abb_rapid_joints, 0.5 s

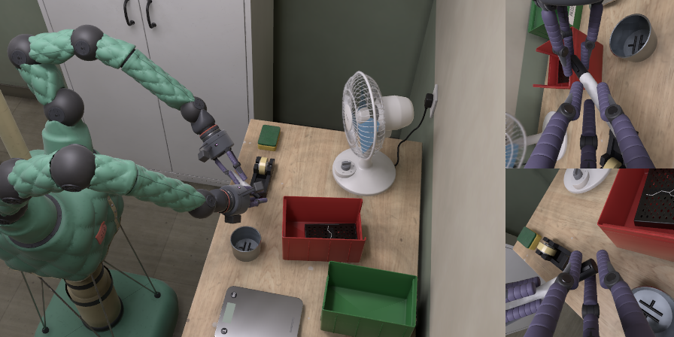R joints -10 35 19 91 89 19 47, 656 70 166, 48 66 -58, 81 -59 0, 21. L joints 6 -29 94 61 62 22 48, 591 114 184, 67 -48 -56, -73 -54 -41, 20. Torso joints 274. Camera 887 -925 1468, -16 64 -75, 98 22 -2
T_ROB_R: MoveAbsJ [-9.9,35.0,18.7,90.7,89.4,19.2,47.3], vmax, fine, tool0;
T_ROB_R: g_MoveTo 20.7;
T_ROB_L: MoveAbsJ [5.9,-29.3,94.3,61.1,61.9,22.0,48.0], vmax, fine, tool0;
T_ROB_L: g_MoveTo 20.0;
Set_torso [273.5];

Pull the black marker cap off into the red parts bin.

T_ROB_R: MoveAbsJ [-8.1,38.1,14.9,89.4,83.2,20.1,52.4], vmax, fine, tool0;
T_ROB_R: g_MoveTo 0.1;
T_ROB_L: MoveAbsJ [8.1,-31.2,90.6,68.6,66.2,22.8,41.9], vmax, fine, tool0;
T_ROB_L: g_MoveTo 0.0;
